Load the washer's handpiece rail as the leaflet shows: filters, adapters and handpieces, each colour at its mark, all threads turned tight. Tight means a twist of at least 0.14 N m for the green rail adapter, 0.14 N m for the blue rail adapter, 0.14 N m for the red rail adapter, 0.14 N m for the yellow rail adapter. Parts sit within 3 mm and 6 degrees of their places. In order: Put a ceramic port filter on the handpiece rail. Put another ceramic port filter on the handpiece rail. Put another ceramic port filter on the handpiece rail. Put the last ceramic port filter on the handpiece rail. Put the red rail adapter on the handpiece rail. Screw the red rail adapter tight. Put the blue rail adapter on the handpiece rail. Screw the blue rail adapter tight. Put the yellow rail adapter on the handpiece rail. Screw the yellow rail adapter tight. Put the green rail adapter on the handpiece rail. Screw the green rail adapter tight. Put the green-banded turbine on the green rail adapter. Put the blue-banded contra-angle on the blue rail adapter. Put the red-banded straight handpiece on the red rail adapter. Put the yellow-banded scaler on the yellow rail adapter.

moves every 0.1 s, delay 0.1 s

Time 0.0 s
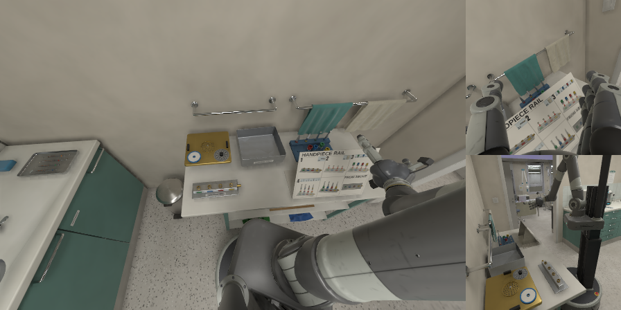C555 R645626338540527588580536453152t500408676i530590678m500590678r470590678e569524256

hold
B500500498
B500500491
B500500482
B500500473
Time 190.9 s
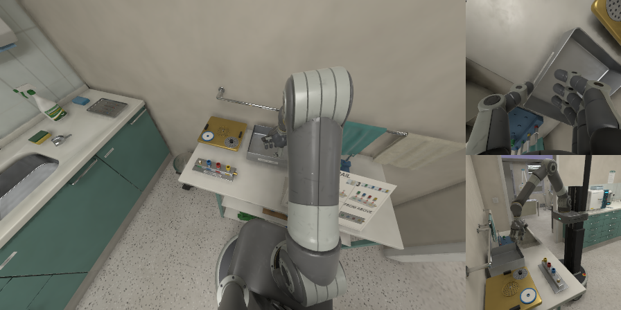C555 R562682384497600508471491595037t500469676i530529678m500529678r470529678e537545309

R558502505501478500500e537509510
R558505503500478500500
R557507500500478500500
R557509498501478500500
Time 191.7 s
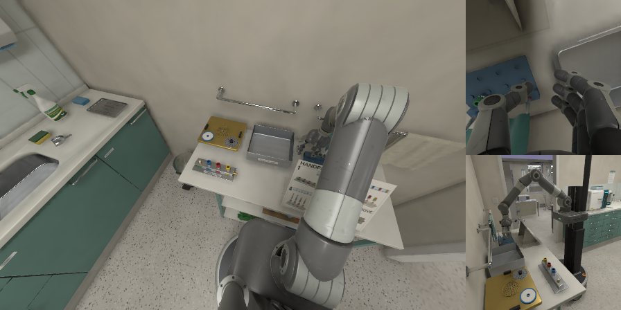C555 R615689384492600504416491553037t500469676i530529678m500529678r470529678e577558316

R556515492501480500500e537524501
R555515491500481500500
R554515492500482500500
R555515492501484499500
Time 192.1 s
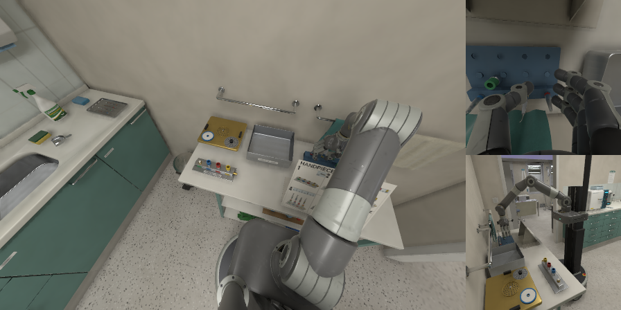C555 R639695380490599502404490526037t500469676i530529678m500529678r470529678e594570316

R553514493501485499500
R550513494501487500500
R543512496500490500500
R536512496500492499500
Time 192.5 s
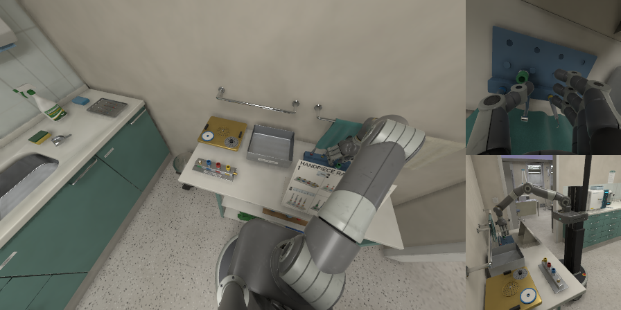C555 R661701377489599500401489506037t500469676i530529678m500529678r470529678e607586315

R525511498501495499500
R516510499501498499500
R508506500
hold
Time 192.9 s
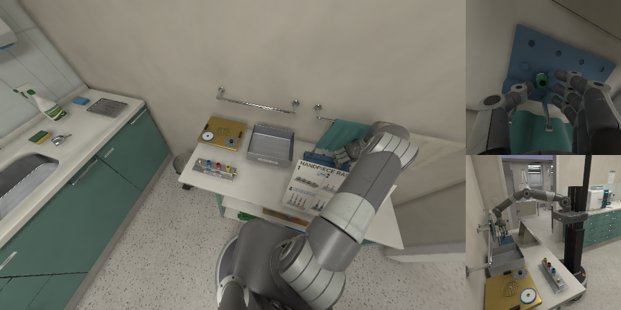C555 R669705377490600500400490501037t500469676i530529678m500529678r470529678e612594314

R500500500
hold
R500501500t500501500m500499500
R499506500t500504499i500499500m500498500r500498500
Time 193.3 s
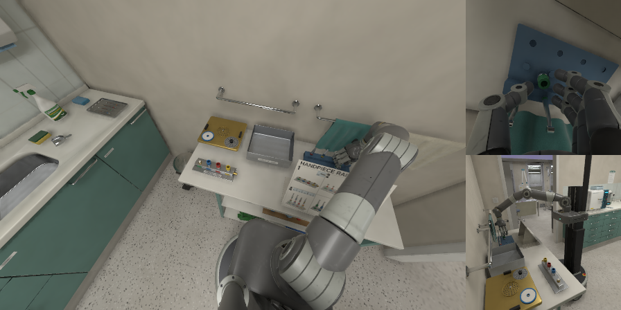C555 R669705377491600500400491501037t500469676i530529678m500529678r470529678e612594314

R498512499t500501500i500501500m500499500r500499500
R499514500500501500500t500503499i500498500m500498500r500498500
R500512500t500499500i500499500m500499500r500499500
R500507500r500500501
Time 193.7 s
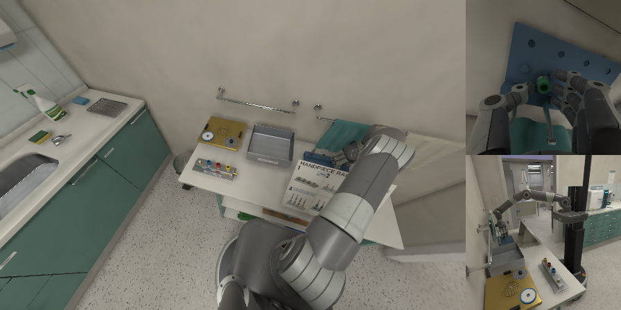C555 R669711377491600500400491502033t500471675i530528678m500527678r470527678e612597315

Rr500501500
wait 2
Rt500503500i500497500m500496500r500495500
Rt500504500i500496500m500495500
Ri500496500m500495500r500495500
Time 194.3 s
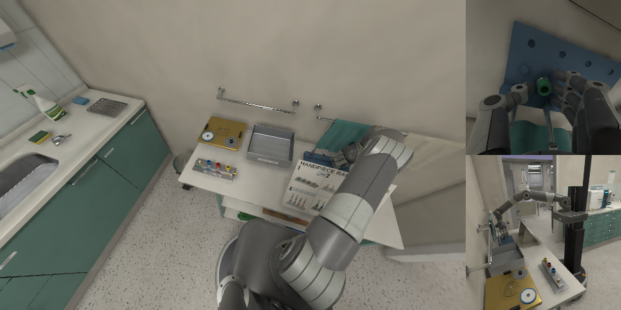C555 R669711377491600500400491502031t500471675i530526678m500526678r470526678e612597315

Rt500504500i500496500m500495500r500495500
Rt500504500i500496500m500496500r500496500
Rt500500501i500496501m500499500
Rt500501500i500501500m500498499r500500499
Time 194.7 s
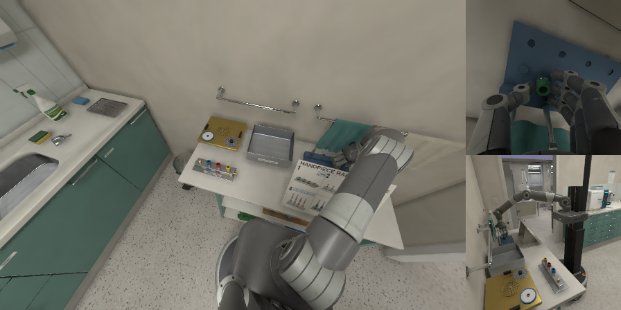C555 R669711377491600500400491502024t500475676i530522678m500522679r470520678e612597315

Rt500504498i500500499m500496498r500499499
R500498500t500508497i500499499m500494498r500497499
R500489500i500498499
R498479500i500497499m500494498
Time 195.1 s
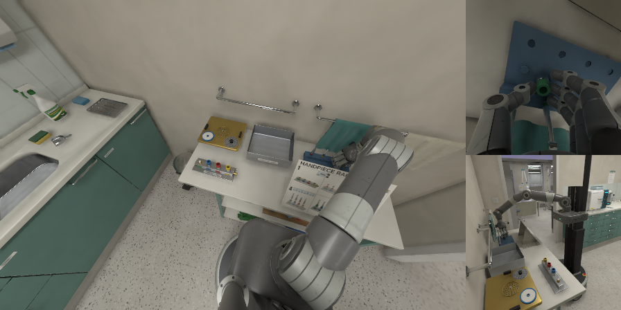C555 R669711376491600500400491502023t500476675i530521677m500522678r470518677e612596315

R488472498m500493498e489471500
R476469498m500492498r500499500
R463468498499499500500i500499500
R453470498499497500500
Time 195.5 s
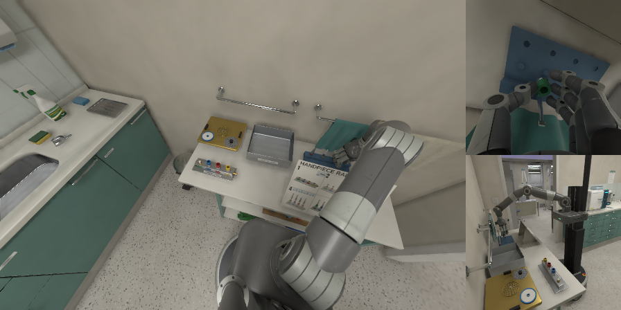C555 R662698376491600501400491502023t500477675i530518676m500523678r470517677e605580314

R446473501500494500500
R443475502499491501500
R442478503499489501500
R441481505499488501500e468472497
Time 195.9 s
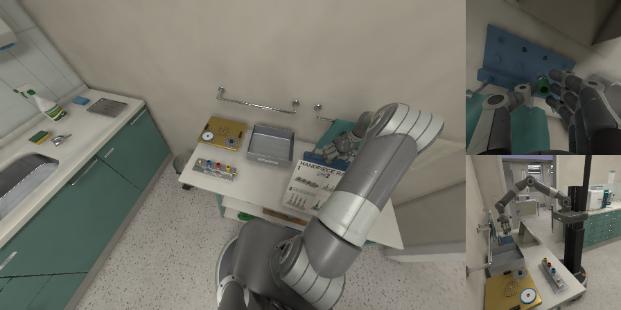C555 R638687376491600500401491492023t500477675i530518677m500523679r470516677e592562311

R440483506499487501500
R440485507499487500500
R440487508499486500500
R439489508499485501500
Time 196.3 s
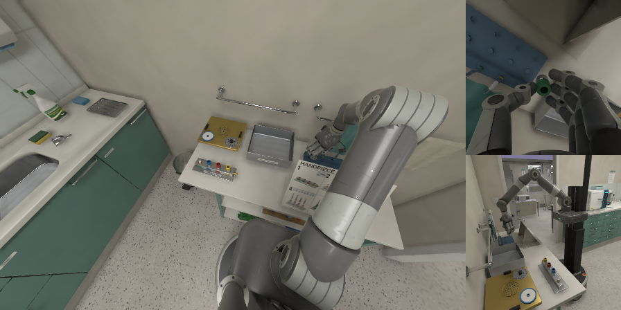C555 R612680379492600498404491472023t500477675i530518677m500523679r470516677e579552309

R439491508500485501500
R439492508500485501500
R439493508499484500500e474493502
R439495509499483500500e474496504
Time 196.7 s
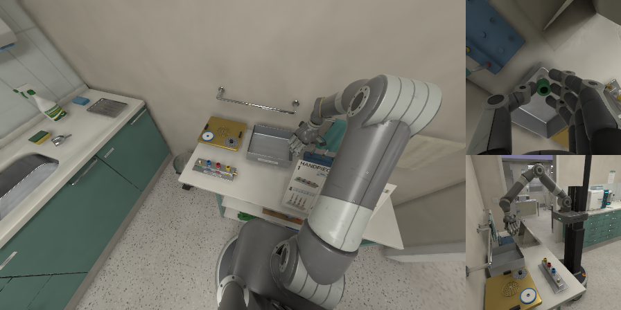C555 R585676382492600496413491451023t500477675i530518677m500523679r470516677e568547309

R438496509500483501500e477498504
R439497507500483501500
R439499507500483501500
R438500507500483500500
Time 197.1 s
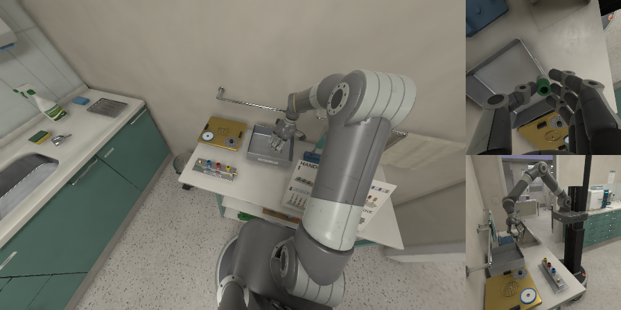C555 R558674386493600493429491430023t500477675i530518677m500523679r470516677e558547311

R438502507500483500500
R439503506500483500500
R439504506500483501500
R438505505500484501500e473511511
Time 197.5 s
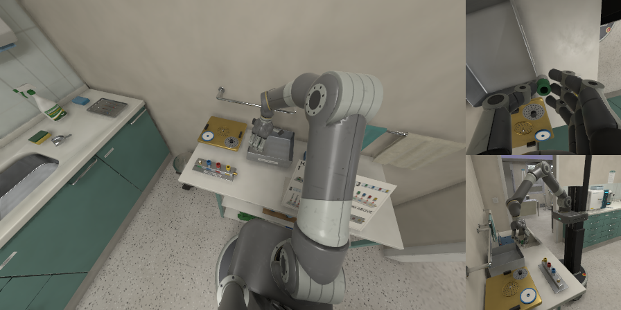C555 R531675388496600492450490414023t500477675i530518677m500523679r470516677e548550316

R438506503500484500500
R438507502501484500500
R439509501501485501500
R440510500500485501500
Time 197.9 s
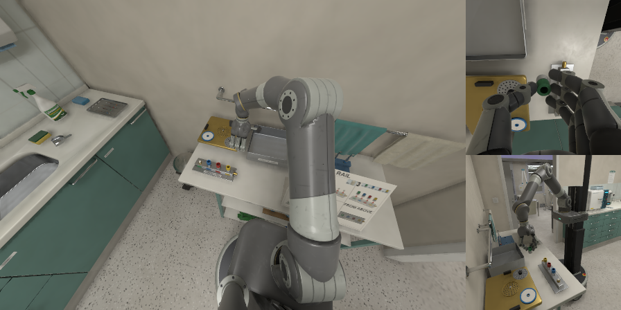C555 R507678390497600491470490405023t500477675i530518677m500523679r470516677e539555319

R440512499500485500500t500505499m500491497r500499500
R440514497501486500500
R440515495501487500500
R442516494501488501500
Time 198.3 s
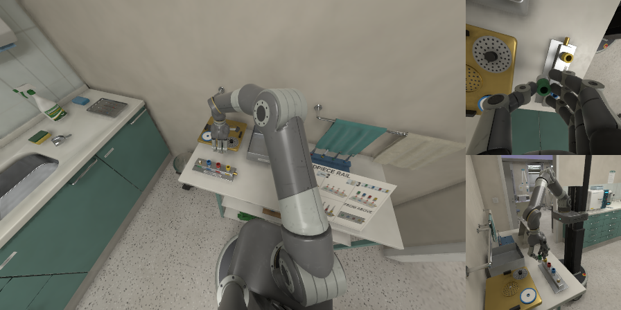C555 R477684389500599490494490401023t500477675i530518677m500523678r470516677e522567325

R445517492500489501500
R451517491501491500500
R459517491501493500500
R468516491501494501500
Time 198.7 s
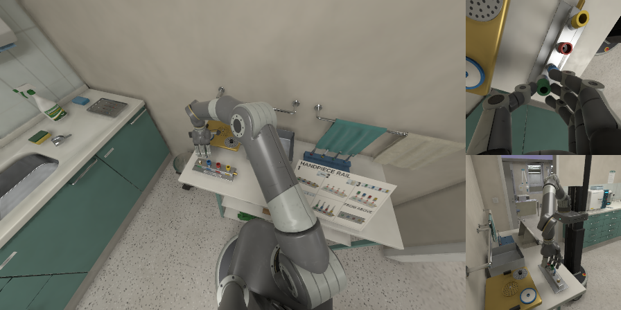C555 R456691386501599490508490401023t500477675i530518677m500522678r470515677e512576326

R480515494
R489514496500499501500
R496509499
hold
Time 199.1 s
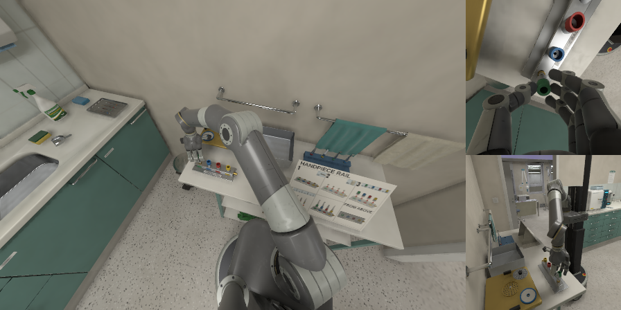C555 R446698383501599490514490402023t500477675i530518677m500522678r470515677e505584327

hold
hold
R503501500501500500500
R506504501502500499500
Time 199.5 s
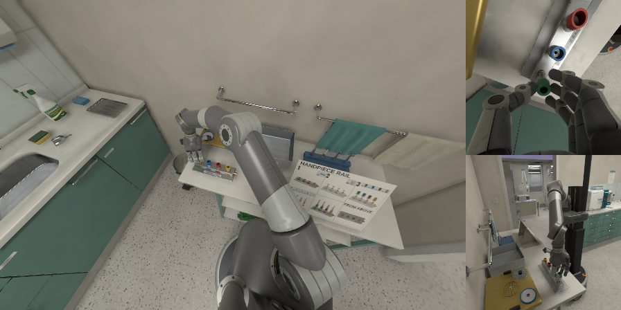C555 R445698383501600490514490401023t500477675i530518677m500522678r470515677e505583327

R506505501e498498498
R502505501
R499506500
R500507500
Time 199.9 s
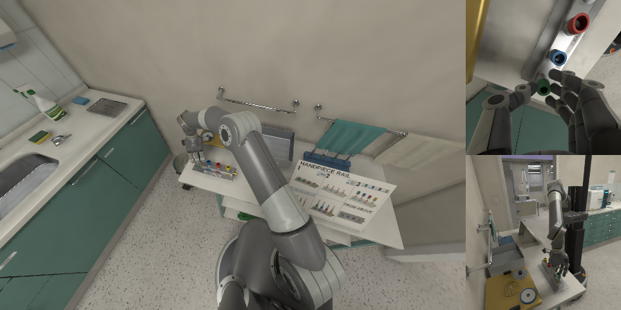C555 R447701383502600492514492401023t500477675i530518677m500522678r470515677e505583326

R501506500
R501505500
R500503500
hold
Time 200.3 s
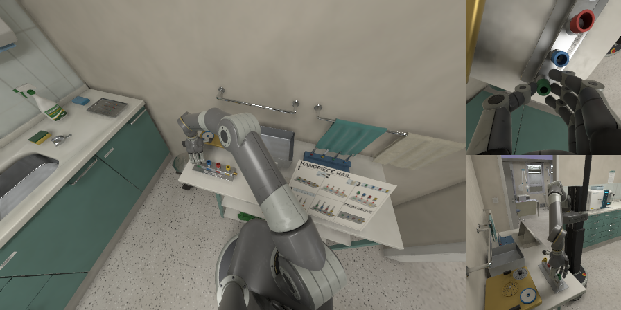C555 R447704383502600492514492401023t500477675i530518677m500523678r470515677e504585327

hold
R501501500499522500500
R501502499499545501500
R501502499500552501500
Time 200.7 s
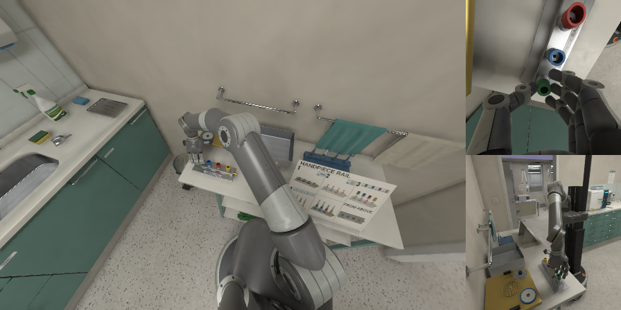C555 R447704383499600491481491402022t500477675i530518677m500523678r470515677e505584326

R502502499500552500500
R502502499500553500500
R502501499500552501500e492487489
R501501498500551501500t500505499i500499500m500490497
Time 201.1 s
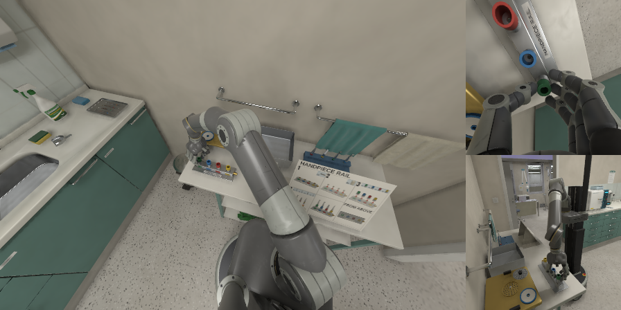C555 R448704383493600495423491437022t500477675i530518677m500523678r470515677e504580324

R501502498500552500500
R501502498500553500500
R501501498500553500500
R501502498500552500500
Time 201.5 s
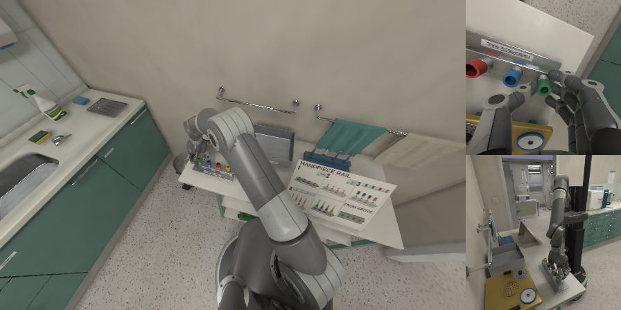C555 R448704383491600502403491522022t500478675i530517677m500523678r470515677e497573316

R500502498500552500500e475499480
R500501498500553500500
R500502498500553500500
R500502498500553500500
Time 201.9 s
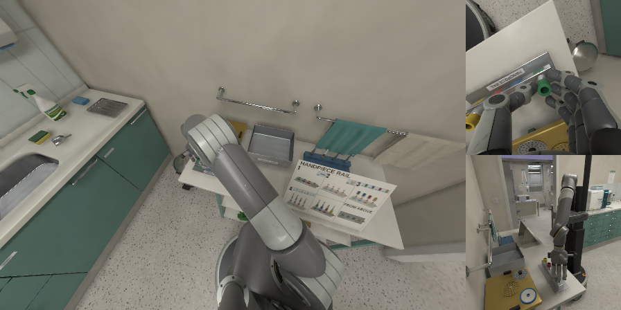C555 R448704382495600508448490585022t500478675i530517677m500524678r470515677e486574307

R500502498500553500500
R500502499500554499500
R499502499500555499500e473521481
R499502499500556500500
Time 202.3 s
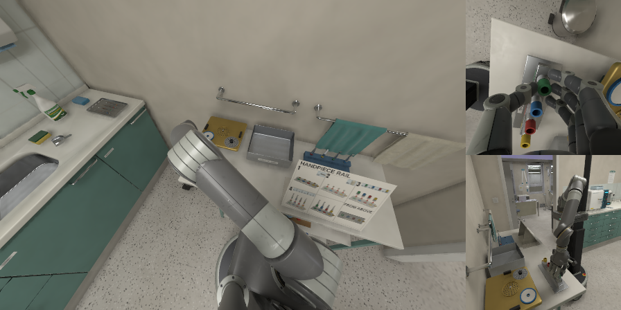C555 R447704382502600509518490598022t500478675i530517677m500524679r470515677e478578301

R500502500500556500500
R500502500500557500500
R500502500500558500500m500488497r500499500
R500502500500558500500
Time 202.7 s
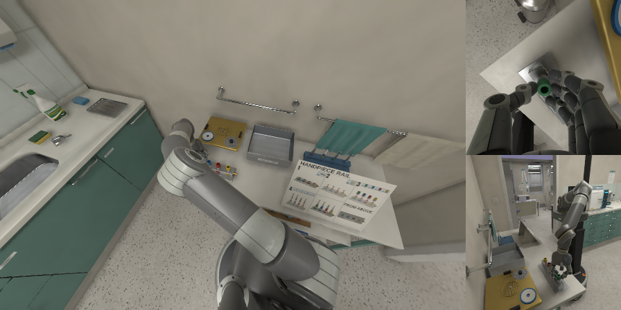C555 R447704383508600504591491540022t500478675i530517677m500523678r470515677e469590296

R500502500499558500500e492527501
R500502500499558500500
R500502500500549500500
R500502499500526500500
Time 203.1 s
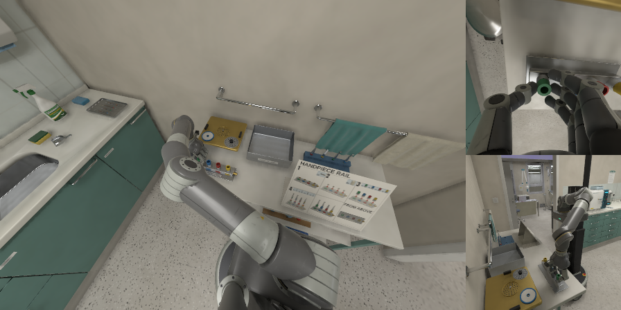C555 R447704383509600497591491459022t500477675i530517677m500523679r470514677e466600297

hold
hold
R500497498m500490497
R501492498499495500500t500502500m500496499
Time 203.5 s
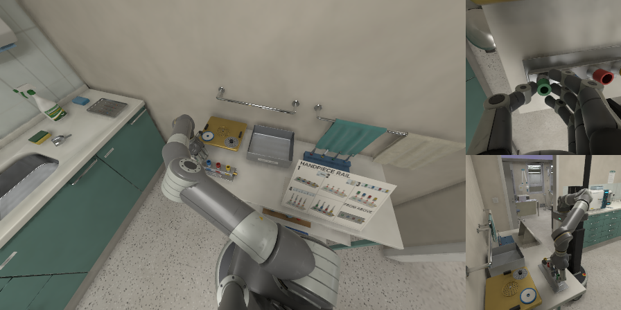C555 R447704383509600496588491453023t500477676i530517677m500523679r470514677e466600296

R500489498499475500500t500500499m500501500
R500488498500453500500t500499499i500502500m500502500r500502500
R501492498500443500500t500498499i500504500m500503500r500504500
R501498498500442499500t500497500i500505500m500503500r500507500e505478496
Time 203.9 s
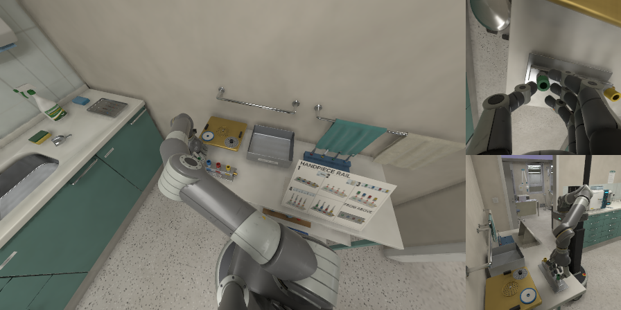C555 R447700383509600501599491511025t500476675i530519677m500524679r470516677e468591296

R501500499500442499500i500505501r500508501
R501500498499442500500i500504501m500500499r500507501
R501499498499444500500i500503501
R502499499500445500500t500499501i500502501
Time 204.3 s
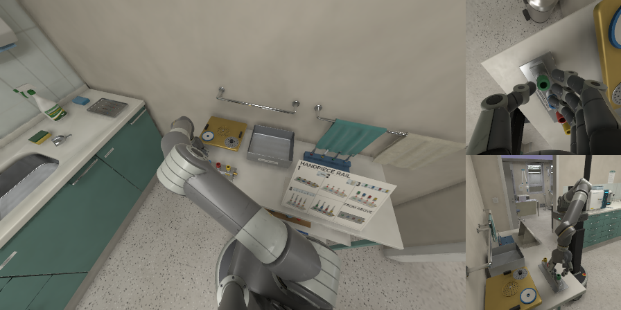C555 R447700382506600508554490583029t500474675i530524677m500525678r470524678e473581297

R501499499500445500500i500502501e518480510
R501499500500445500500r500501500
R502500500500446500500
R502500500499447500500
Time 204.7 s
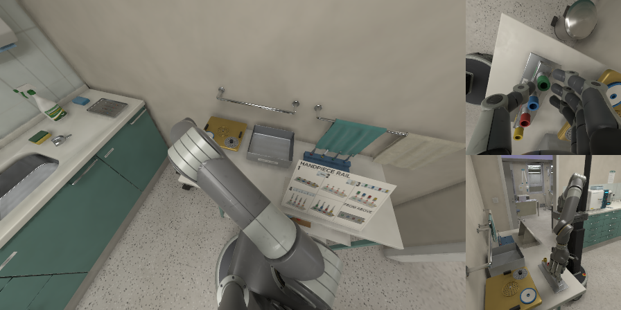C555 R447700382498600510474490596029t500473676i530525678m500525678r470525678e482573303

R501499501499447500500
R501500501500447500500
R501500501500448500500e523499519
R502500501499448500500
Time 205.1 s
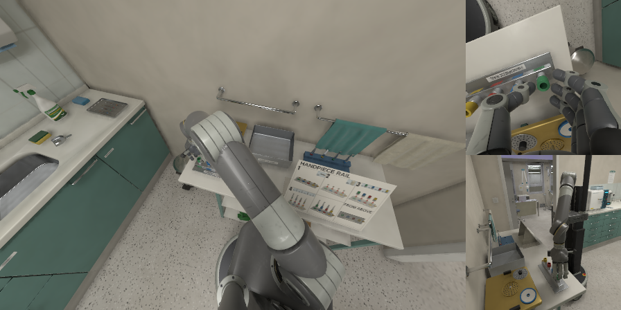C555 R447700382493600506417491556029t500473676i530525678m500525678r470525678e491571309

R501500501499448500500
R501500502499447500500e517507517
R500500501499447500500
R499500501500448500500
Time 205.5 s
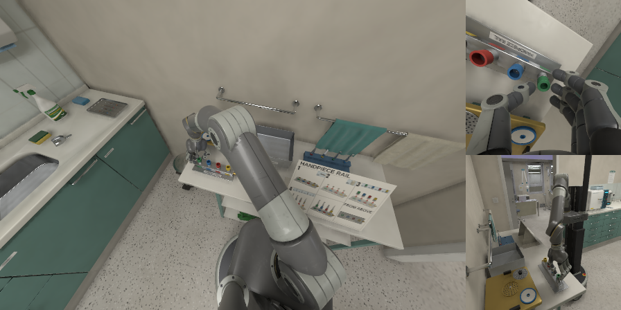C555 R448700383491600498403491479029t500473676i530525678m500525678r470525678e499573317

R500500501500448500500
R499501501499447500500
R499503500499447500500
R499505501500448500500
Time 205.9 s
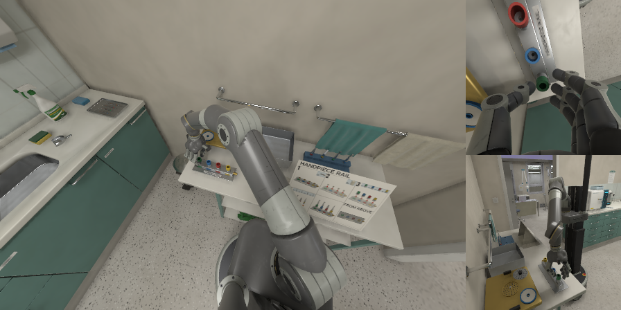C555 R447701383496600491457491410029t500473676i530525678m500525678r470525678e505580325

R499506500500448500500
R499506500500458500500
R499503500500478500500
hold
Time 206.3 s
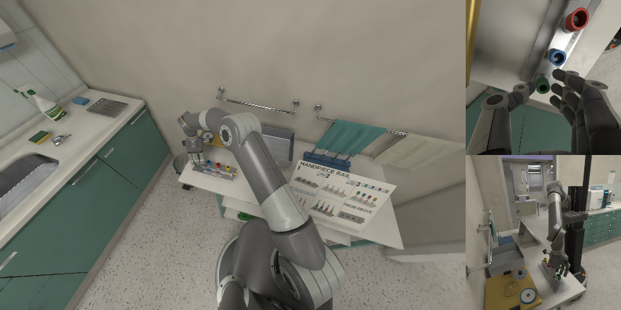C555 R447703383502600491515491401029t500473676i530525678m500525678r470525678e505585327

hold
hold
R500502500t500506500i500494500m500495500r500496500
R500503500
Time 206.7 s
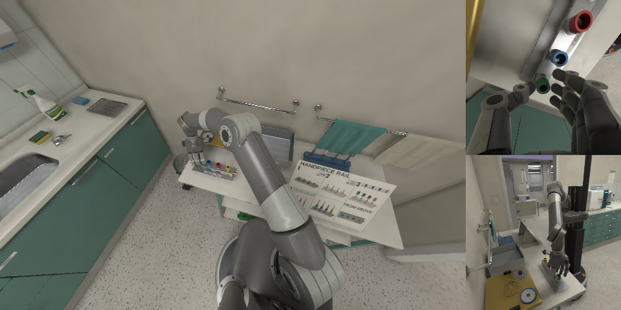C555 R447703383502600491515491402028t500473676i530525678m500525678r470525678e505585327

Rm500495500r500496500
Rt500502499i500499499m500499499r500501500
R500501500500502500500t500504498i500499499m500497499r500500499
R501501500500507500500t500508497i500498499m500496498r500498499e497499498
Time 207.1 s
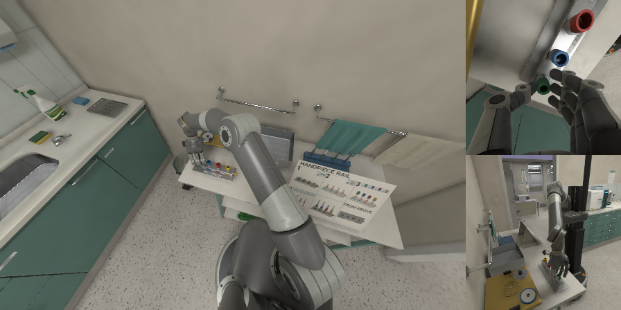C555 R447703383502600491513491401024t500476676i530520678m500523678r470522678e505585327

R501500500500524500500t500509497i500497499m500494498r500497499
R502500499500542500500
R502500499500551500500r500498500
R502500498500553500500
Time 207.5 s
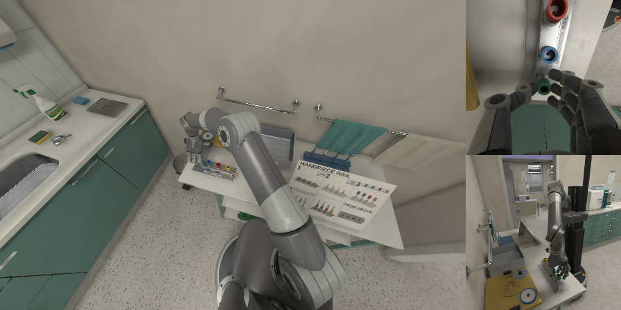C555 R447703383497600491460491409023t500478676i530517677m500524678r470520677e504582325

R502500498500553500500i500499500m500493499
R501500498500552500500e492486487
R501500497501553500500m500492498
R501500497501553500500
